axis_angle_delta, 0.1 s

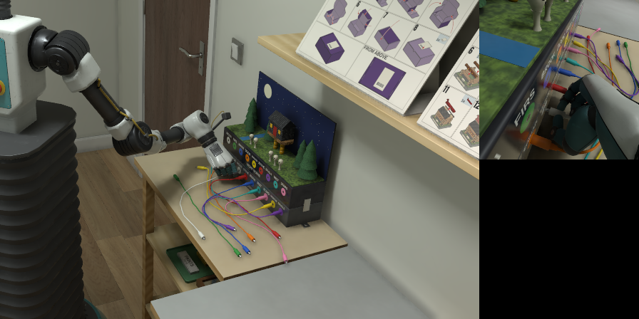R 378 -599 24, 28 -35 -89, -77 -64 0, 1, tips 18 35 106, 19 56 108, 7 45 63, -10 43 55, -22 42 51. Base. Camera -1419 -956 1067, 87 16 -47, 23 -97 8

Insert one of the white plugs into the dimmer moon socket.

position: 0.1 -0.2 0.1; rotation: -0.41 -0.77 0.48 0.1; gripper: 0.0; thumb: 0.1 0.4 -0.1; index: 0.0 -0.5 -0.2; middle: 0.0 0.0 0.0; ring: 0.0 0.0 0.0; little: 0.0 0.0 0.0
base: 0.0 0.0 0.0
